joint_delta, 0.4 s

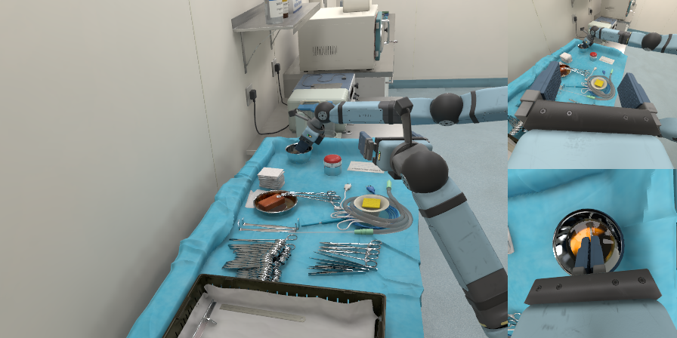R joints 74 20 -42 18 -132 53 -4, 927 -492 51, 56 -4 -83, -7 -100 0, 2. L joints 44 23 -15 111 -96 62 -28, 609 140 355, 37 -93 -7, -93 -36 -13, 94. Torso joints 261. Camera 602 1042 742, 29 -85 -44, -96 -27 -10

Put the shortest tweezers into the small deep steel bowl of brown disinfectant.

R501497500491501495497515
